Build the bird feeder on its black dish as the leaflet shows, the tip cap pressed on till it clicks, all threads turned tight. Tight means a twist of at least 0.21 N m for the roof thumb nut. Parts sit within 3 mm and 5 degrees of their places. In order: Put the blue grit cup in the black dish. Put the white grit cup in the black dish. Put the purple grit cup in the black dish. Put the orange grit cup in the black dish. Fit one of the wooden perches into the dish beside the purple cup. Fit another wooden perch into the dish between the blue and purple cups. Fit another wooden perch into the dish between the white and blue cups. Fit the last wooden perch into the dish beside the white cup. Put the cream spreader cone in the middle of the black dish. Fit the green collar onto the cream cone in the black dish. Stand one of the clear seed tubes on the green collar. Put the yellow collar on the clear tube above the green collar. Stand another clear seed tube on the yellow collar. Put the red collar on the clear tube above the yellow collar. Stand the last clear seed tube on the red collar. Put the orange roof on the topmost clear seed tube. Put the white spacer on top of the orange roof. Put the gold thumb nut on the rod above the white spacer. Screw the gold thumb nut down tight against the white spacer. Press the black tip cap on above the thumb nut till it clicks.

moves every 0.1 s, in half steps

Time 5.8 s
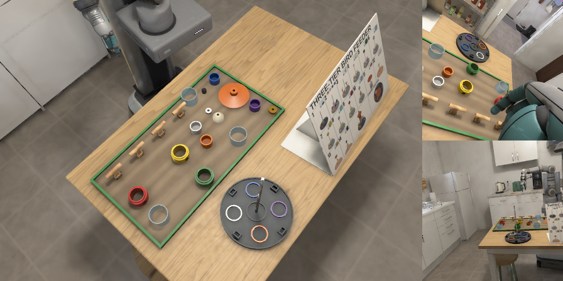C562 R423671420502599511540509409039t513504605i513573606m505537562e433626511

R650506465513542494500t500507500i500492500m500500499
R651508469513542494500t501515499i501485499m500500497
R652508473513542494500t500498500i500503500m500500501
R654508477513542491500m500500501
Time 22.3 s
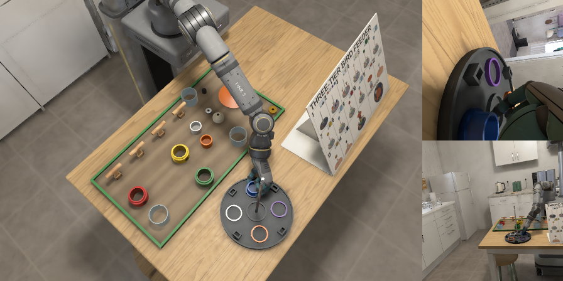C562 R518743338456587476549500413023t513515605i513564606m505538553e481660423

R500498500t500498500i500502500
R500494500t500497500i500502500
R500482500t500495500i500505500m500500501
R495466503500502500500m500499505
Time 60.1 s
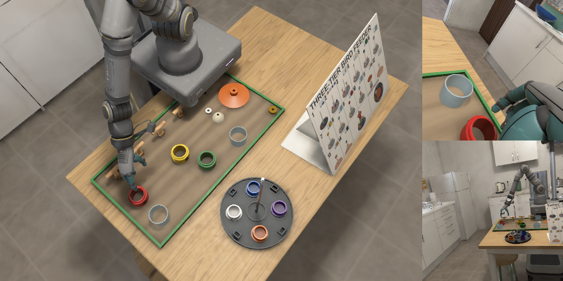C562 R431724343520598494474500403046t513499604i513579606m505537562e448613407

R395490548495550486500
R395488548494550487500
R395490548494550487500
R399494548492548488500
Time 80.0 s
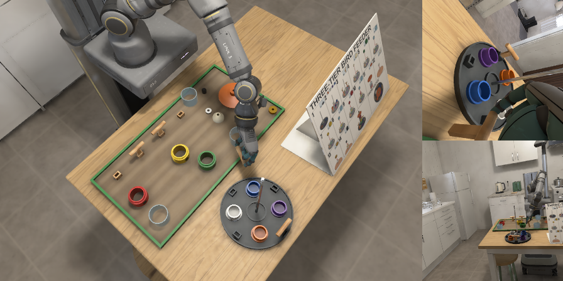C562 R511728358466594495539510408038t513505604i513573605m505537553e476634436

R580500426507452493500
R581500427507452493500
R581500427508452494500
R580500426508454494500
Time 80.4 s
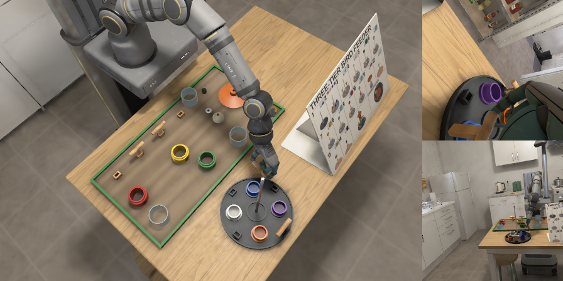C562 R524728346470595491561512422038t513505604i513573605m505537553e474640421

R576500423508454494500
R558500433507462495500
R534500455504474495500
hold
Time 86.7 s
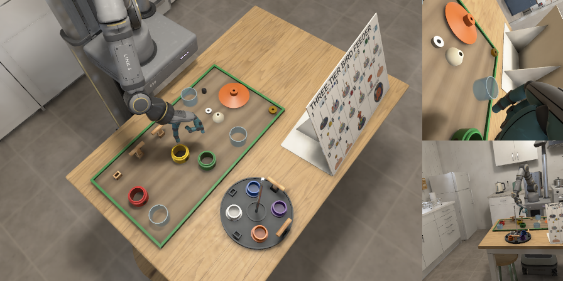C562 R468723376513594469592500540047t513499604i512580605m505537563e432612418

R389494557508448504500
R389494557508448504500
R389496554506448505500
R389498554506448505500
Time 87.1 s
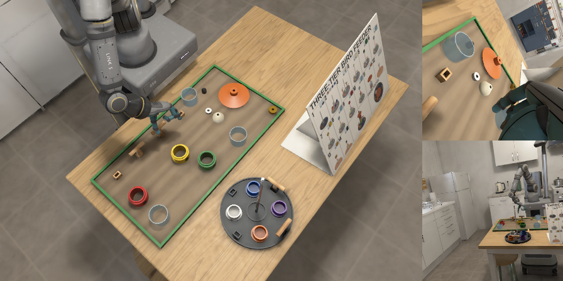C562 R450722385519595477577500564047t513499604i512580605m505537563e428611419

R408500546505456504500
R440502529
R470502513502486503500
hold
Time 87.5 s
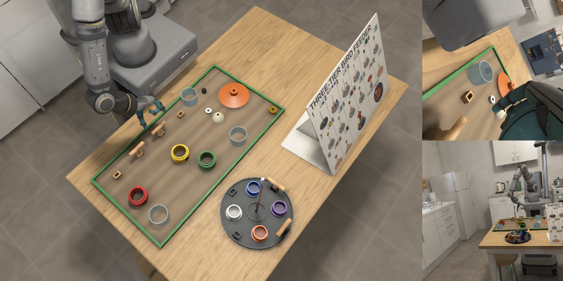C562 R441722390521596482566500575047t513499604i512580605m505537563e426611419

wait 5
R501500497
hold
hold
R502500499
hold
hold
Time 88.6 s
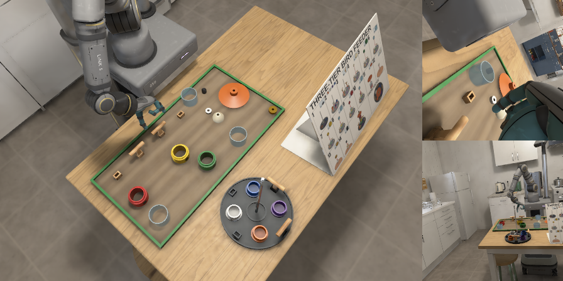C562 R441722390521596482565500576047t513499604i512580605m505537563e426611418

R502526499
R502552499
R502568499
R502566499
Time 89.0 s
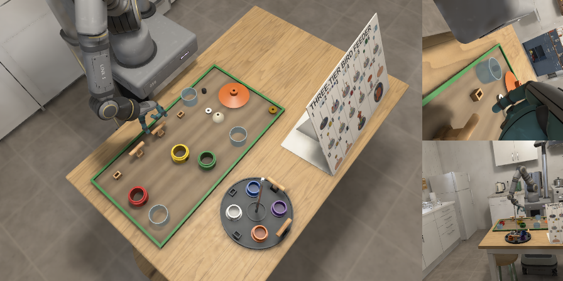C562 R441729390521596482565500576047t513499604i512580605m505537563e427614413

R499552498
R500538500
hold
hold
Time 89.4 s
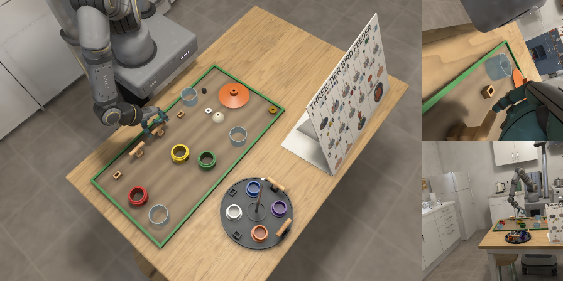C562 R441735390521596482565500576047t513499604i512580605m505537563e427618407

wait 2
Rt500503500i500497500
Rt500506500i500495500
Ri500495500
Rt500505500i500495500
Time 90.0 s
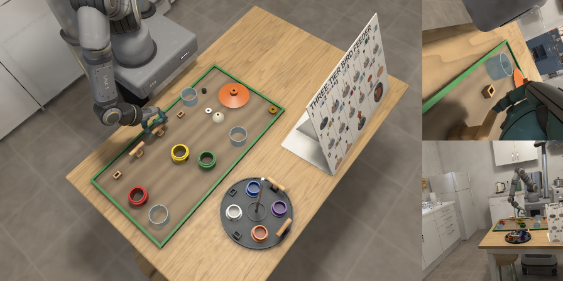C562 R441736390521596482565500576040t513504604i512575605m505537563e427619407

Rt500505500i500495500
Rt500502500i500498500
Rt500506500i500494500m500500498
Rt501508500i501491500m500500497
hold
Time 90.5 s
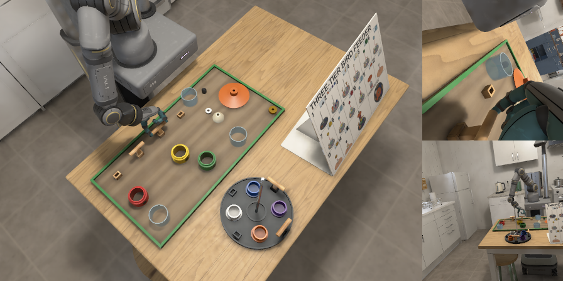C562 R441736390521596482565500576037t513505604i513573605m505537560e427619407

R500492500t500509500i501490500m500500497
R500482500
R502466499m500500497
R505454494
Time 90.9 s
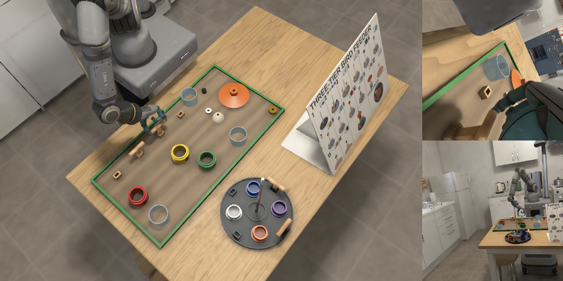C562 R441732390521596482565500576037t513505604i513573605m505537557e427617409

R529442475
R555438453497500499500m500500498
R582444429493500497500
R598458416489500495500
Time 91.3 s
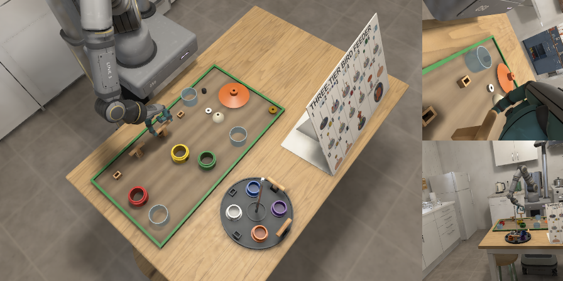C562 R449723382521596480565502576037t513505604i513573605m505537555e429613414

R605472409487500495500m500500498
R608482406484500494500
R610492405484500494500
R610500405483500492500
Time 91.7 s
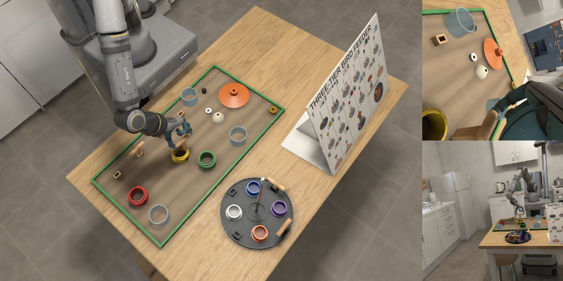C562 R467720367524593473565506576037t513505604i513573605m505537553e434616412

R610508405483500492500e531544457
R608516404483500492500
R608524406483500492500
R606532407484500494500
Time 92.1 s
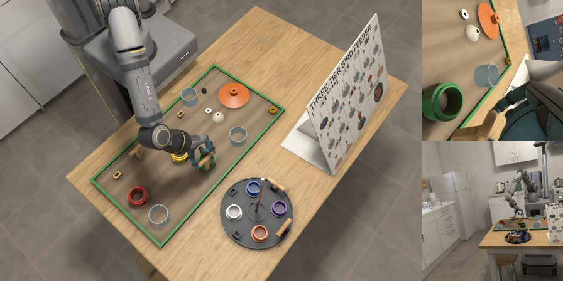C562 R484723352527590465565510575037t513505604i513573605m505537553e440624405

R607536409487500495500
R602536415488502496500
R575528439
R542516466
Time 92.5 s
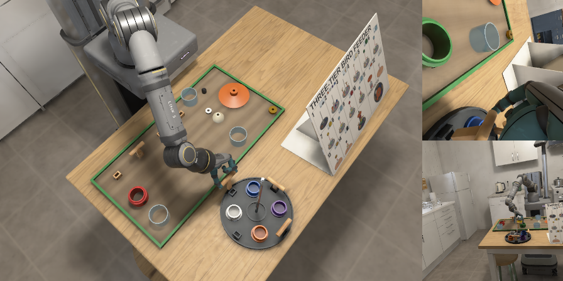C562 R499728340528587460566513574037t513505604i513573605m505537553e448637398

hold
R504502495499500498500
Rt501510500i500491500m500501499
hold
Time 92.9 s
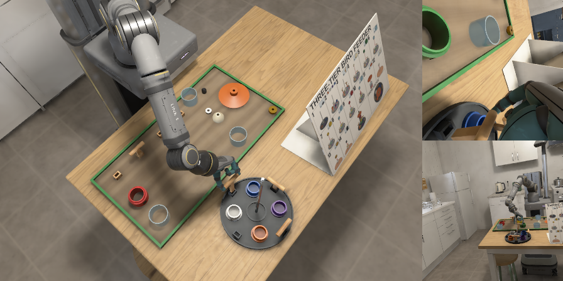C562 R500728339529587460566513574038t513505604i512573605m505538553e448639397

hold
R500510500
R500520500500502500500
R500522500
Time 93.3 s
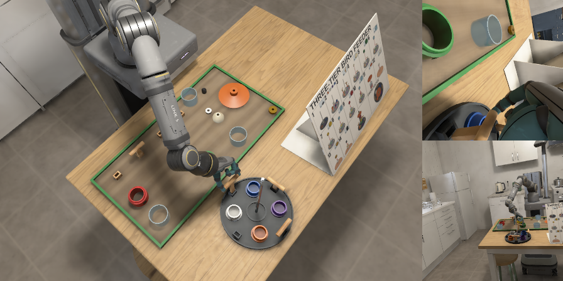C562 R500730339529587460566513574038t513505604i512573605m505538552e449639397

R499516498
R499510498
hold
R497502502
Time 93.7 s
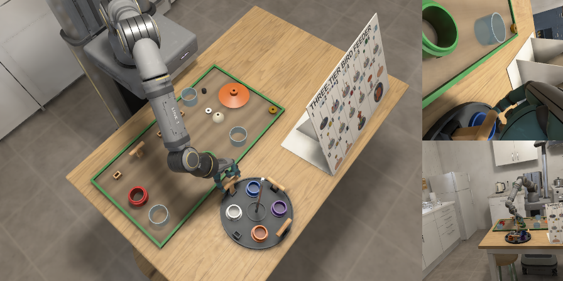C562 R500732339528587459566513574038t513505604i512573605m505538552e449641396

R495500503503500501500
R503498501513502508500
R512498492523502516500
R515502483536500517500
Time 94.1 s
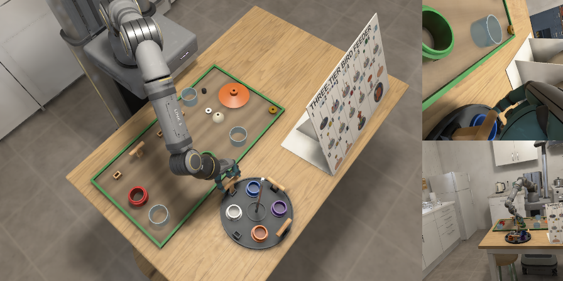C562 R501732339524591466566510574038t513505604i512573605m505538552e450643396

R510506476542500512500
R502512482533500506500
R498516489
R498518497
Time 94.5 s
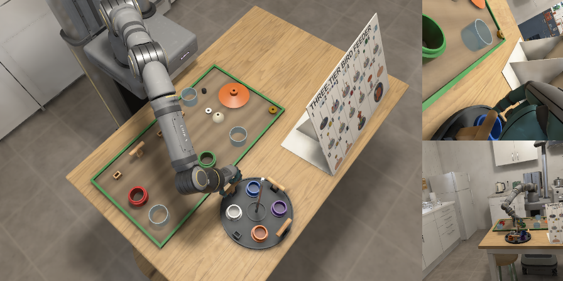C562 R501734336520596482566500575038t513505604i512573605m505538552e451658391

R499516498
R499512498
hold
R500502500
hold
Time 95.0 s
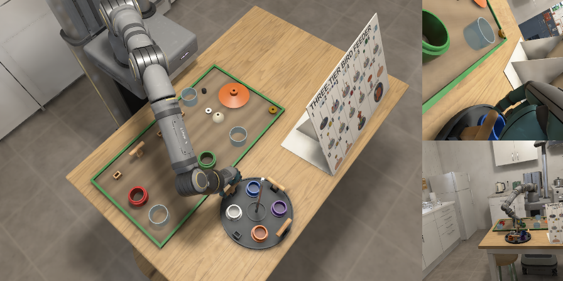C562 R501736336521596482566500575038t513505604i512573605m505538552e451660390

hold
Rt500505500i501495500
R500500500t501500500i500500501
Rt500499500i500501500
Rt500498500i500501500
R500498500t500498500i500502500
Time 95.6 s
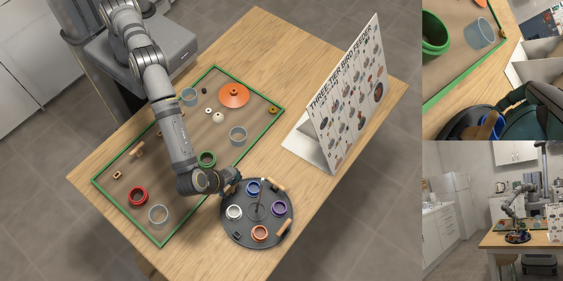C562 R501736336520596482566500575040t513503604i512575605m505538552e451660390

R500494500t500497500i500503500
R500482500t500496500i500504500m500499504
R494466502m500498506
R466456514497500495500m500498506
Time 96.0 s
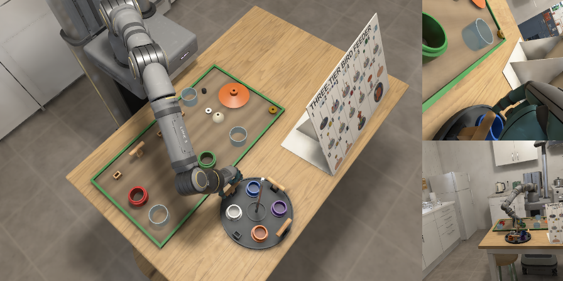C562 R501734336520596482566500575046t513499604i512579605m505537556e451658391

R429450532492500491500i501501500m500500505e465382519
R395456548488500486500m500501504
R374466560487498485500
R364478567487498485500m500500502
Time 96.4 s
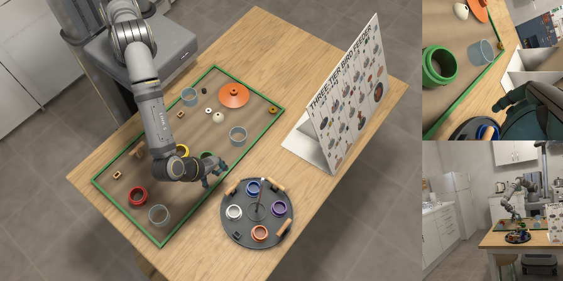C562 R488727342527594477566500575047t513499604i513580605m505537561e444639394

R359486570487498485500
R358488569487498485500
R358490569487498485500
R358490569487498485500
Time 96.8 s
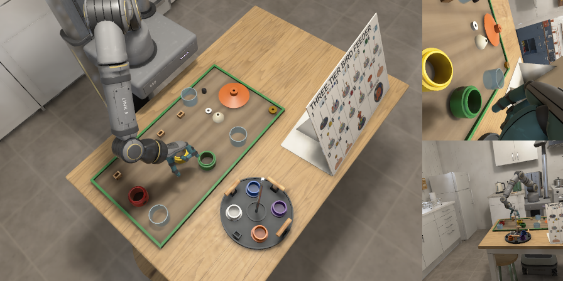C562 R465724352535589470566500575047t513499604i513580605m505536562e433626400

R358490569487500485500
R358490569487500485500
R358490566487500485500
R358494566487498485500e429488517
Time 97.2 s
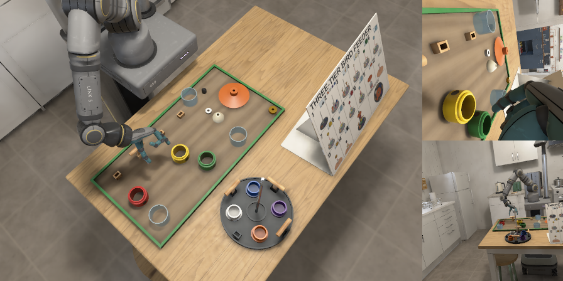C562 R443723363542583463566500575047t513499604i513580605m505536562e422620404

R363498565487498485500
R396500550489498488500
R438500530
R475500513498500497500
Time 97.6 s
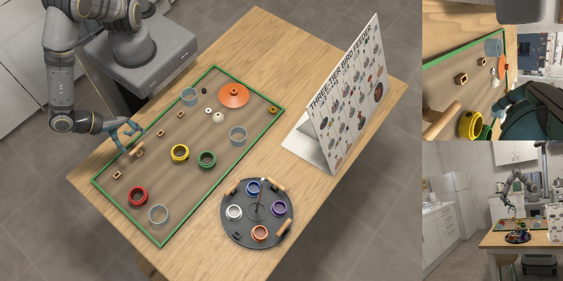C562 R425722371548577458565500576047t513499604i513580605m505536562e413620406

hold
hold
hold
R501526497
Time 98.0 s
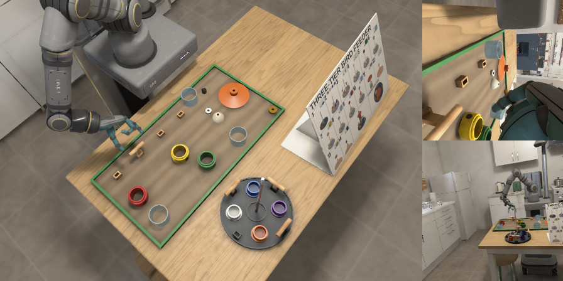C562 R424722372549576458566500576047t513499604i513580605m505536562e412620406

R501552497
R501568497
R502566499
R502552499
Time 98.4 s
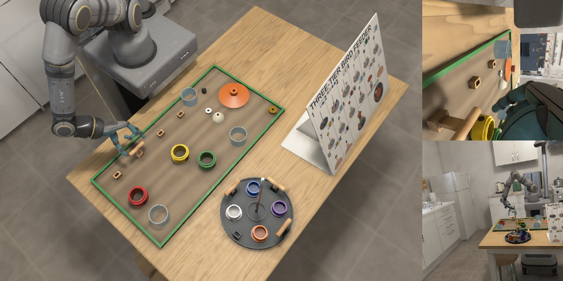C562 R424731371549576458565500576047t513499604i513580605m505536562e411626401

R502538499
R500522500
hold
hold
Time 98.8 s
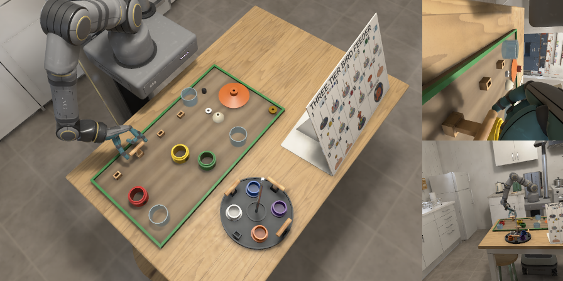C562 R424736371549576458565500576047t513499604i513580605m505536562e410629398

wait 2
Rt500506500i500495500
hold
Rt500505500i500495500
Rt500505500i500495500
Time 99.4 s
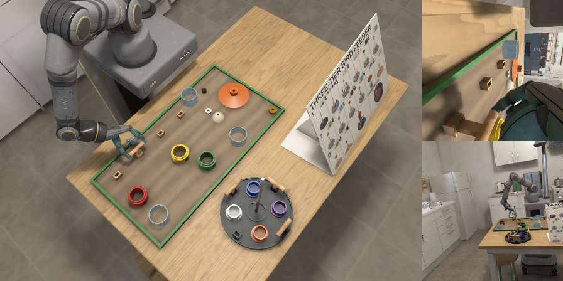C562 R424736371549576458566500576038t513504604i513574605m505536562e410629398

Ri500495500
Ri500497500
Rt500507500i500493500m500500498
Rt500508500i500492500m500500497
R502496499t500509500i500491500
R502486499m500500497
R502474499i501491500
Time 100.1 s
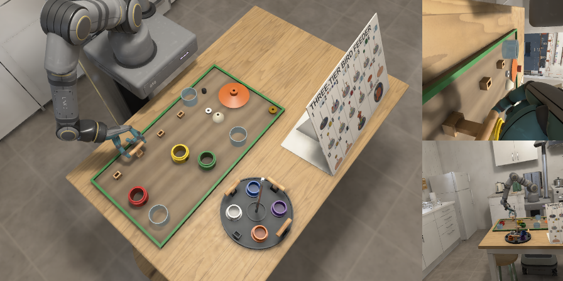C562 R424735371549576458566500576037t513505604i512573605m505536559e410629398

R500460500m500500497
R514456488503508501500
R536460468504522502500
R559470448506534501500t501509500m500500497
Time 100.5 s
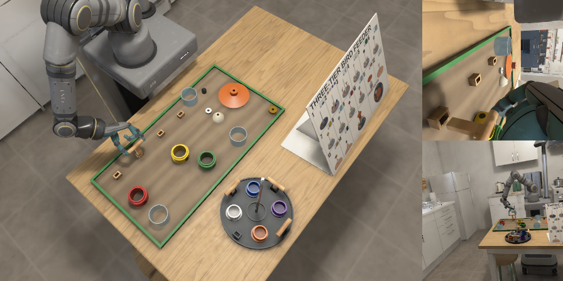C562 R426729369547577457568500573037t512505604i513573605m505536556e412624402

R573480433507542500500
R577488428507546500500
R580492426507546500500
R583496426507548500500m500501499
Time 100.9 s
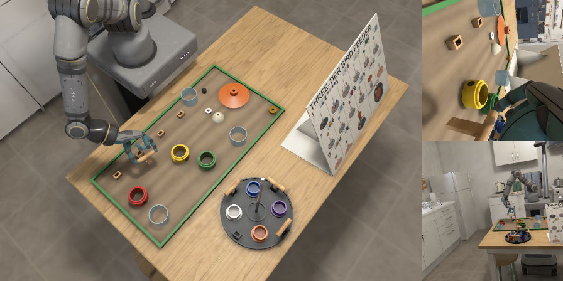C562 R437727358535579450584498555037t513505604i513573605m505537554e417622403

R583498426507548500500
R583500426507548500500
R583500426507548500500
R584500428508548497500
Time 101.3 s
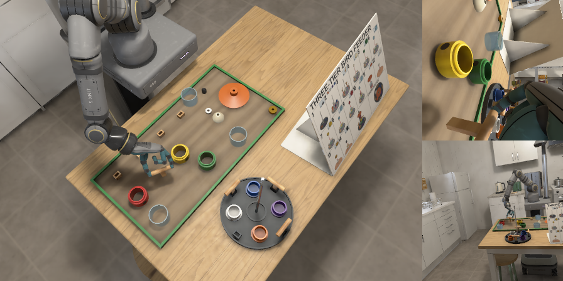C562 R450727347521582446595496531037t513505604i513573605m505538553e423622403

R584500428508548497500
R584500428507548495500
R585500427505548497500
R587502428505548497500
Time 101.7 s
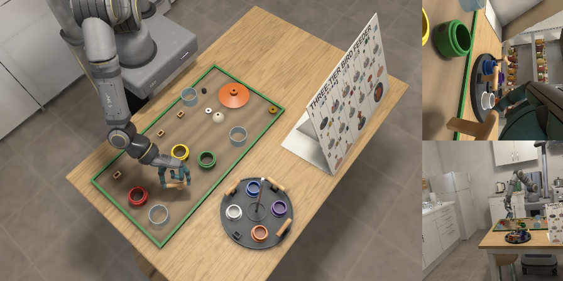C562 R462727335509584446600493505038t513505604i513573605m505538553e428624401

R587502428505548497500
R588502430507548495500
R585502429507548495500
R586502431505548494500
